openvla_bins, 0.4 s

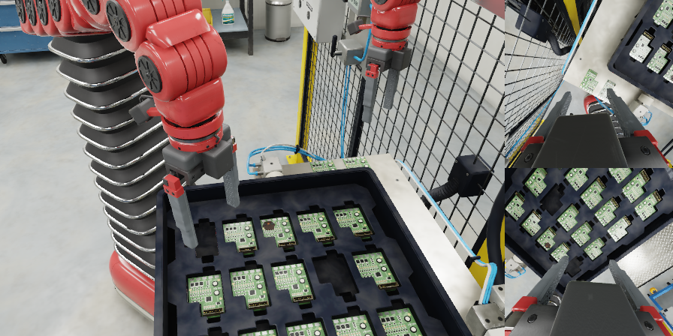R -56 69 575, 7 77 63, -59 54 -59, 80. L 260 -121 855, 3 82 58, -72 42 -56, 69. Camera 1618, 0 -77 -64

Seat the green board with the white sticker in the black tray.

128 129 126 127 130 126 255 106 146 136 109 157 142 220
